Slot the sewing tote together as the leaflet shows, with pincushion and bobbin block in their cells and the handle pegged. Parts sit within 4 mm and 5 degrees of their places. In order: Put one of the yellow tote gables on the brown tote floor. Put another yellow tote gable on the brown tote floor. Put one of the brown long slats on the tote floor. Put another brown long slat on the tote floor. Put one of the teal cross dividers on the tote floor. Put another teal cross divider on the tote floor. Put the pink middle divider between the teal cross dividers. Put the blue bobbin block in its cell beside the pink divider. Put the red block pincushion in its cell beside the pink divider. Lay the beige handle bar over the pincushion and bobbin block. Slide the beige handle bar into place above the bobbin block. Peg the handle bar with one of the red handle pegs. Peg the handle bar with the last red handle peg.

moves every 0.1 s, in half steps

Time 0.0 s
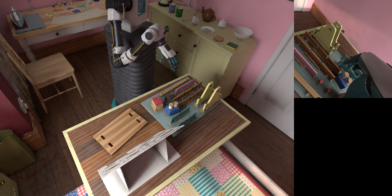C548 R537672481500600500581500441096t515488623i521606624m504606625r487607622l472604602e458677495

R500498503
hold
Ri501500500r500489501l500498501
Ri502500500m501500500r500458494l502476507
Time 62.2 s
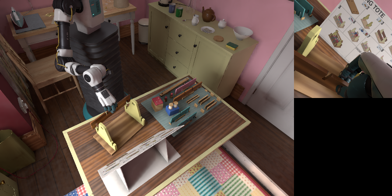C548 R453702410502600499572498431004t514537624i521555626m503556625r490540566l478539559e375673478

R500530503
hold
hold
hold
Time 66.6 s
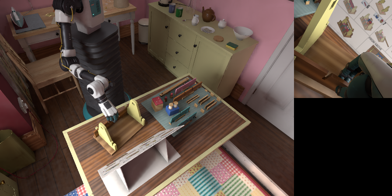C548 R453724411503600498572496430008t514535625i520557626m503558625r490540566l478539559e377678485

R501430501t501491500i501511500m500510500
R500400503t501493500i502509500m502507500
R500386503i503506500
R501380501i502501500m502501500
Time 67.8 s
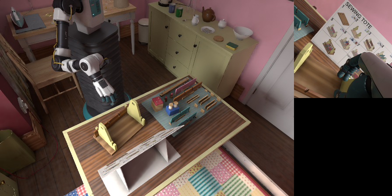C548 R453683411503600498572496430026t515526624i524567626m506567626r490540566l478539559e374668470

B502502504
B510508516
B521517532
B530526547
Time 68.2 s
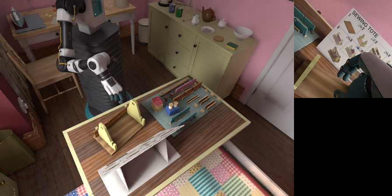C548 R469682415504600498576496435026t515526624i524567626m506567626r490540566l478539559e384668470

B536532558
B540535564
B541536564
B538534561
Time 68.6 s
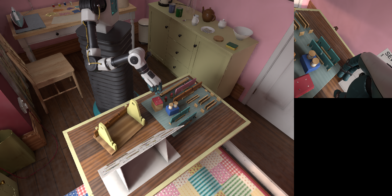C548 R519683435503600499587497450026t515526624i524567626m506567626r490540566l478539559e422668473

B532529552
B523520538
B514511522
hold
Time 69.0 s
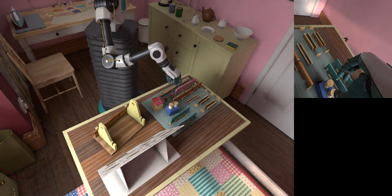C548 R542683449503600499591497459026t515526624i524567626m506567626r490540566l478539559e445667477

hold
hold
hold
hold
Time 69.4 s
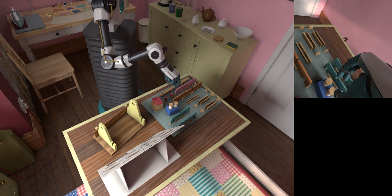C548 R540683448504600499591496459026t515526624i524567626m506567626r490540566l478539559e446668478

hold
hold
hold
hold
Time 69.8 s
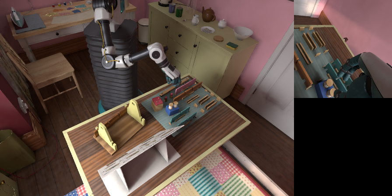C548 R541683448504600499591496459026t515526624i524567626m506567626r490540566l478539559e446668478

hold
hold
R521514519500508500500
R543532534500516500500
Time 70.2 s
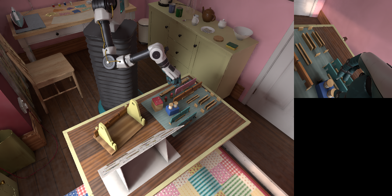C548 R543685450504600500590496456026t515526624i524567626m506567626r490540566l478539559e448669480

R564550550501522501500
R572558556500526503500
R577564562500528503500
R577562562499528501500
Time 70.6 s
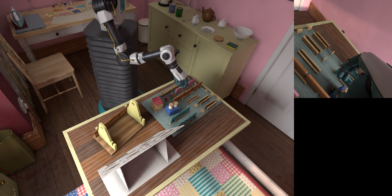C548 R556695459502600500582498443026t515526624i524567626m506567626r490540566l478539559e466676502

R576562560499528501500
R575562559499528501500
R569556556499526501500
R561548550499522501500
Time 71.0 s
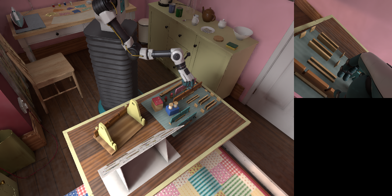C548 R572709471500600500568500427026t515526624i524567626m506567626r490540566l478539559e480673518

R551540543499518501500
R537530534500514500500
R519514520
R505504509500504500500
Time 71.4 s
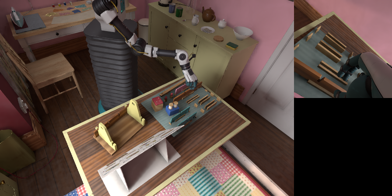C548 R579715477500600500562500422026t515526624i524567626m506567626r490540566l478539559e487668523

hold
hold
hold
R500514500499500499500
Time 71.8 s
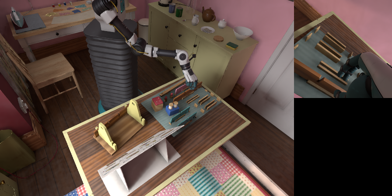C548 R579715476499600500562500422026t515526624i524567626m506567626r490540566l478539559e488668523

R499532499
R497542497
R499538499
R500530500
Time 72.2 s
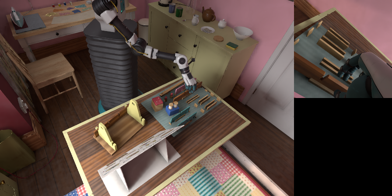C548 R579723476500600499562500422026t515526624i524567626m506567626r490540566l478539559e488668522

R499522501
R497510503
hold
hold
R500496503
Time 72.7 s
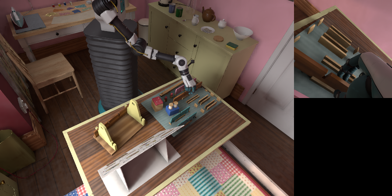C548 R579726476500600499562499421026t515526624i524567626m506567626r490540566l478539559e488667522

hold
hold
Rt501513500i498492500m497490500
hold
Rt501510500i498492500m499491499
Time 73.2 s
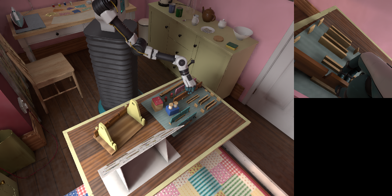C548 R579726476500600499562499421008t516537624i522560626m504559626r490540566l478539559e488667522

Ri499493499m500496499
Rt500503500m500496499
Rt500505499i499494499m500494498
Rt500508498i499493499m501494498
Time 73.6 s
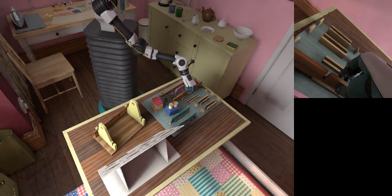C548 R579726476500600499562499422005t516536625i521556626m504556626r490540566l478539559e488667522

Rt500510497i499492498m501494498
Rt500513496i499491498
Rt500516495i499491497
hold
hold
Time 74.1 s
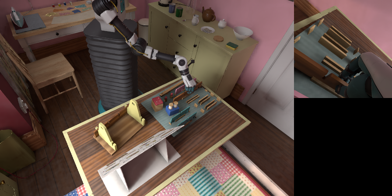C548 R579726476500600499562499422004t515537625i520555626m504555626r490540566l478539559e488667522

R499466501
R499432501
R499398501
R497390503
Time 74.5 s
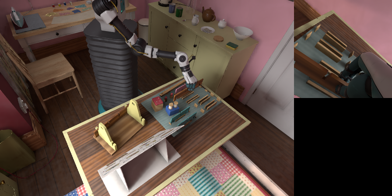C548 R579715476500600499562499421004t515537625i520555626m504555626r490540566l478539559e488668522

R500394503
R500412503500500500500
R499446501
R499476501
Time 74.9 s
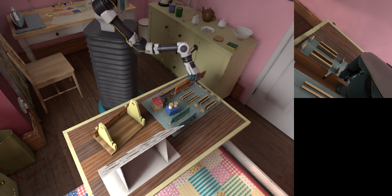C548 R579699476501600499562499421004t515537625i520555626m504555626r490540566l478539559e489666523

hold
hold
hold
B500498499
B499492497
